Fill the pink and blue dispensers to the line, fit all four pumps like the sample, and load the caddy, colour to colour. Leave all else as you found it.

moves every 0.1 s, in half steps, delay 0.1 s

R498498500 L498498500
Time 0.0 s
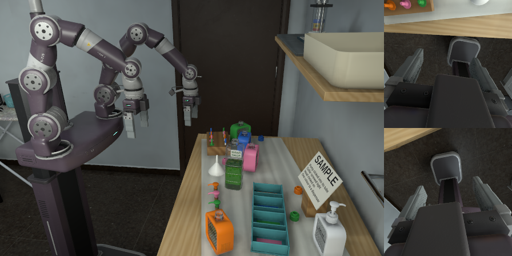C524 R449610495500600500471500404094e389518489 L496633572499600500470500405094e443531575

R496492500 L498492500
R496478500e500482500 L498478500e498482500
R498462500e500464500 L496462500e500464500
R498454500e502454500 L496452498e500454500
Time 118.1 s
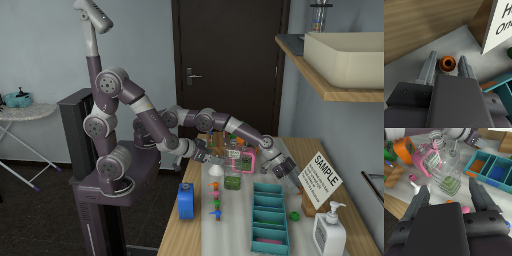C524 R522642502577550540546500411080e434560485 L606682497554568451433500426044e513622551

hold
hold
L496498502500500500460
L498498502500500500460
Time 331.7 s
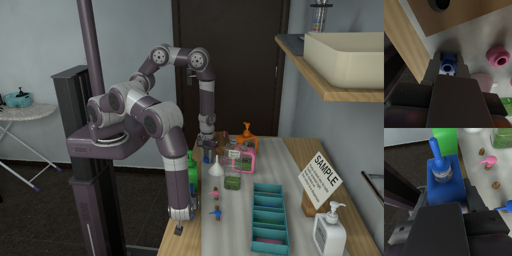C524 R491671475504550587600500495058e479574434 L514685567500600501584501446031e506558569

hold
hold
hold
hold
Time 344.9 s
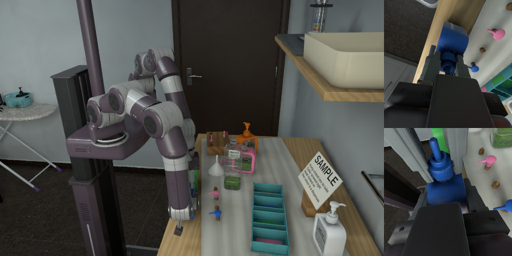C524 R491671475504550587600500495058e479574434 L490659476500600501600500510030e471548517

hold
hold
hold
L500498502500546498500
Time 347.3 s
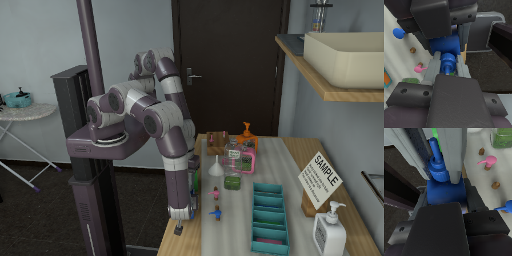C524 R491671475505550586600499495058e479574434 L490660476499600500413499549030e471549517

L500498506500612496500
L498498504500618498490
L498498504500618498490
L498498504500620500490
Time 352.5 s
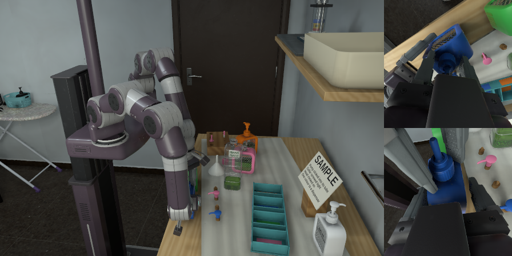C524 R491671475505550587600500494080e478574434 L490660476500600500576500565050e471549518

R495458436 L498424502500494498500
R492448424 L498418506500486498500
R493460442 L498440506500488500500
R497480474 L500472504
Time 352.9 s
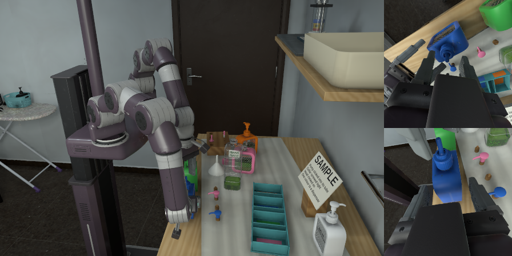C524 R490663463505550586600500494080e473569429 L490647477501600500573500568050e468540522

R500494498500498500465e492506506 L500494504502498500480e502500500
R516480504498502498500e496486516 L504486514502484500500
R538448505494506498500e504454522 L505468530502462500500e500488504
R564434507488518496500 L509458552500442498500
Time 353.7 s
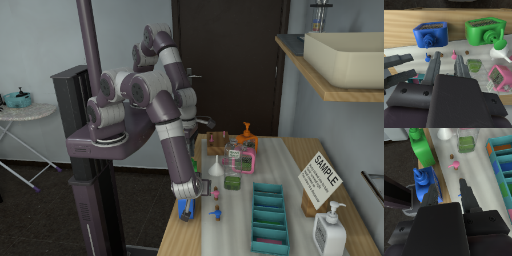C524 R507649461523561576597494475045e472551438 L494636491502600501526498597030e468529533

R552490501472558491500 L522498595502398496500
R540496499478552494500 L520502592502398494500
R532500497480550496500 L520504590502398494500
R528502497482548496500 L520506590502398494500
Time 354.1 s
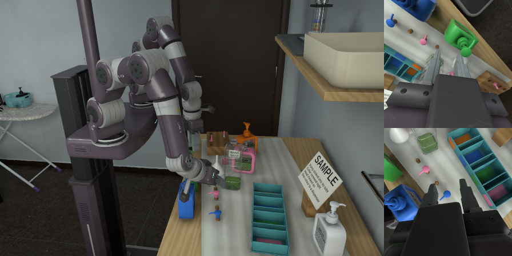C524 R519646461552571548579481442045e470541449 L499635510503600503455498589030e470524543

R524504499484546496500 L520508588500398492500
R518508498486544498500 L520510586500398492500
R514512498490544500500 L518510584500400492500
R510518498492546502500 L520512582500400490500
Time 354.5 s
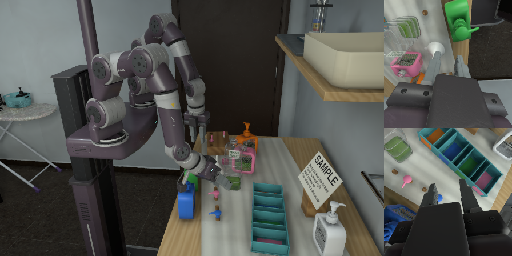C524 R525647461565573520556472422045e469539460 L504637527504600505407502535030e472522551

R506524498494548506500 L518514584500398490500
R500530498498550512500 L518516584500398490500
R494536498502552520500 L518516584498398490500
R486542502507544532500 L520518584498398488500
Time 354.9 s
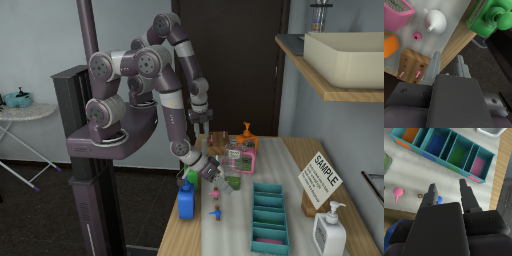C524 R527652460565576495528471409045e471542470 L508640544505600508407508465030e475522558

R480546508513528548500 L520520584498398488500
R478542510515510554500 L518520576498408488500
R480530506513496548500 L515518566498422488500
R482524506511490544500 L513516560500430490500
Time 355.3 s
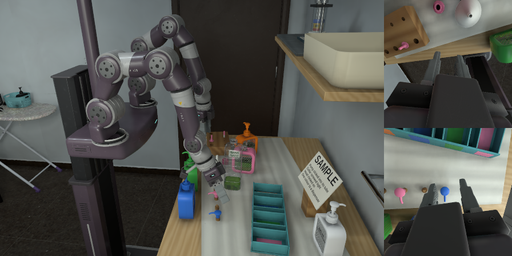C524 R524662461537592490515484402045e477544473 L513644561506599510453511412030e479524566

R482522506509484542500 L515518566498424490500
R480522506507480542500 L518524580496410488500
R484516502503484532500 L520528588496404486500
R492506500502492516500 L522528593496404484500
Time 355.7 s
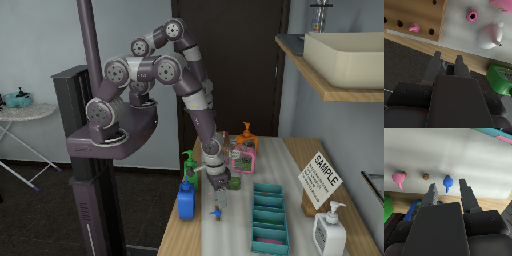C524 R521667462507600499528497404045e484548472 L516648575507599511508511401030e482528573

L518524588498412486500
L516522582498422486500
L516520572498434488500
L515516562498446490500
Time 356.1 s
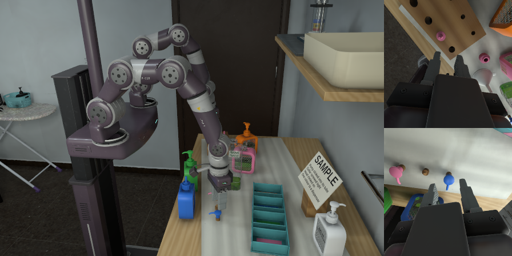C524 R520668462500600500531500405045e485550471 L521654593508599514567505426030e485535583

L509512544498464494500
L506504522500484496500
hold
hold
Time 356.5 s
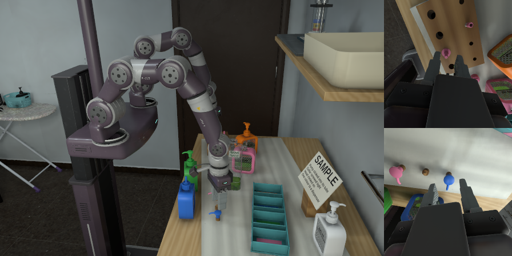C524 R520668462500600500531500405045e485550471 L523657602509599514584500446030e486538588

hold
L498498500
hold
R500500500 L498498498
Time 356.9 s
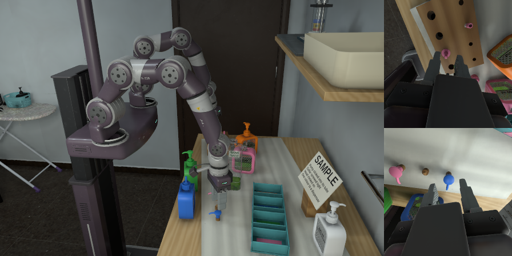C524 R520668462500600500531500405045e485550471 L523657602509598515584500446030e486538588

hold
hold
hold
hold
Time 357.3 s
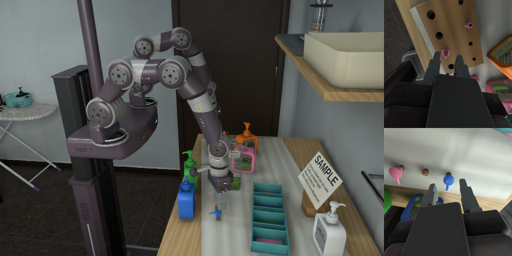C524 R520668462500600500531500405045e486550471 L523657601509598515584500446030e486538588

hold
hold
R494520498
R494542496
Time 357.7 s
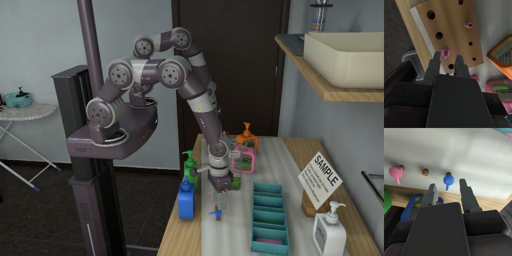C524 R520668462500600500531500405045e486550471 L523657601509598515584500446030e486538588

R494550496
R496542498
R498530500
R498520500
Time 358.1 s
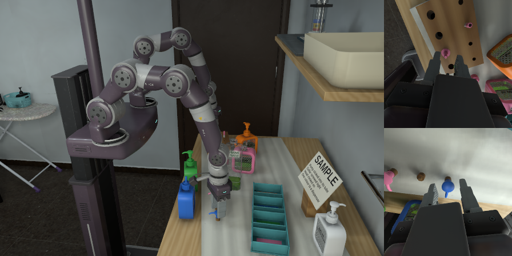C524 R519677461500600500531500405045e488557470 L523657601509598515584500446030e486538588

R498512500
R498508500
hold
hold
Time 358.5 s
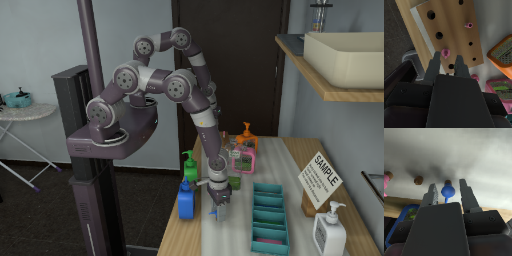C524 R519681461500600500531500405045e489561470 L523657601509598515584500446030e486538588

R500498500500500500460
R498498500500500500460
R498498500500500500472
hold
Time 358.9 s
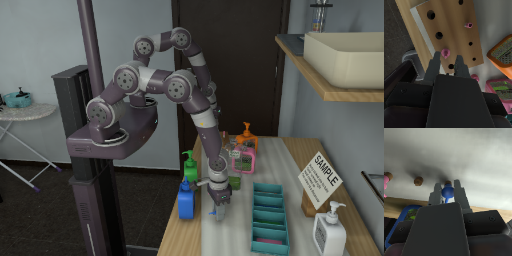C524 R520681461500600500531500405025e490561470 L523657601509598515584500446030e486538588

hold
hold
hold
hold
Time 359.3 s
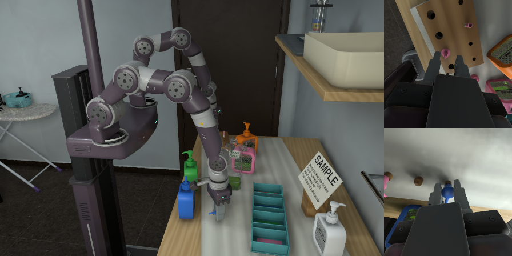C524 R520681461500600500531500405024e490561470 L523657601509598515584500446030e486538588

hold
hold
R498468500
R498434500
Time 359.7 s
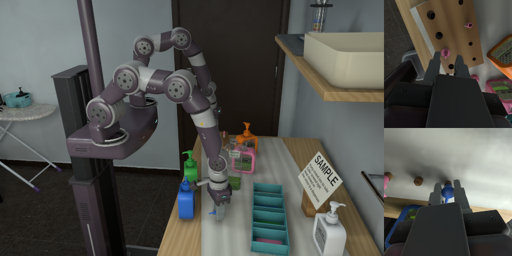C524 R520681461500600500531500405024e490561470 L523657601509598515584500446030e486538588

R492408504
R486398508
R468400515
R447406525500502502500
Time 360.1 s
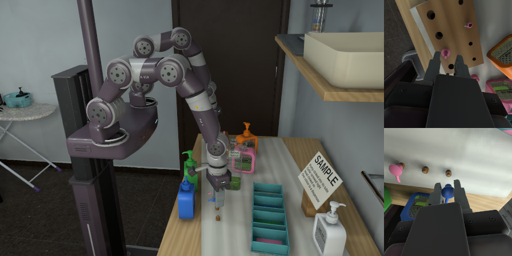C524 R519664462501600500531499405024e483547472 L523657601509598515584500446030e486538588

R433414533
R425420536
R423426538502500502500
R425434536
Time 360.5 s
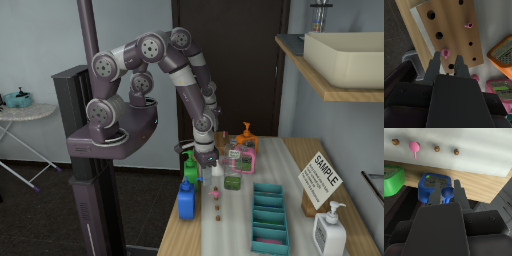C524 R507646468501600499530499405024e469530477 L523657601509598515584500446030e486538588

R431460532
R441490529
R464524517
R484542508e530520499
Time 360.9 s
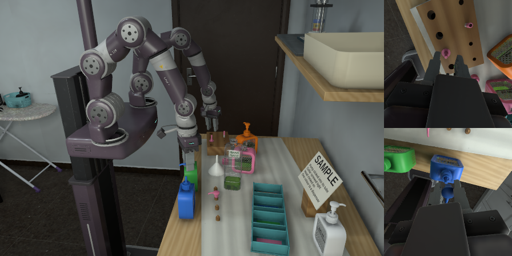C524 R493637475501600500530499405024e456521482 L523657602509598515584500446030e486538588

R496532500e528516497
R498512500e510506498
R496500500e500502500
Re500500500 L496498500
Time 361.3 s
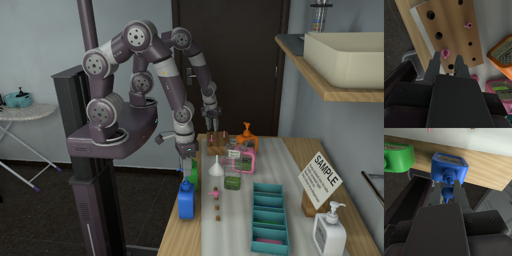C524 R492644476500600500530500405024e461524481 L524657601509598515584500446030e486538588

hold
hold
hold
hold
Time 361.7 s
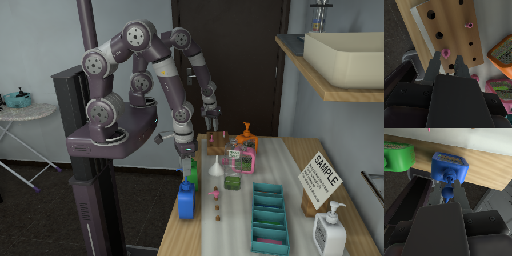C524 R491643476500600500530500405024e460524481 L523657601509598515584500446030e486538588

hold
R496504496500504500500
R496508494500508500500
R498510494
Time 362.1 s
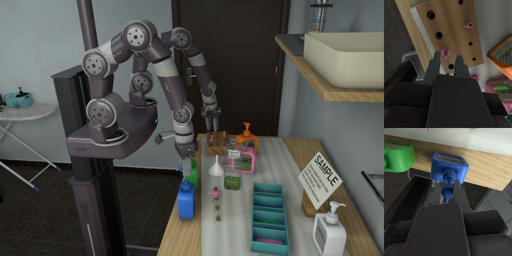C524 R491644476500600500529500404024e461524481 L523657601509598515584500446030e486538588

R500508496
R500510498
R498512500
hold
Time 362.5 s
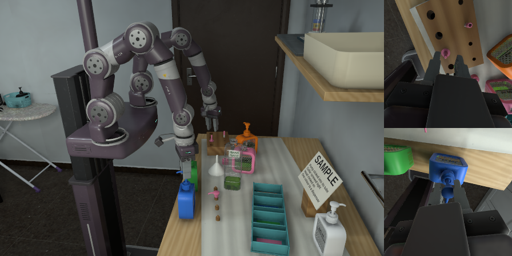C524 R491646475500600500527500404024e462525480 L523657601509598515584500446030e486538588

hold
hold
hold
R498502500
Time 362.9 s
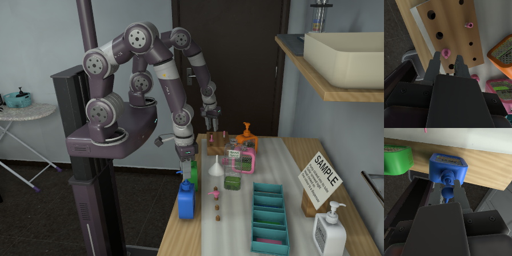C524 R491646475500600500527500404024e462525480 L523657602509598515584500446030e486538588

R498494500
R496492500
R494494500
R494500500
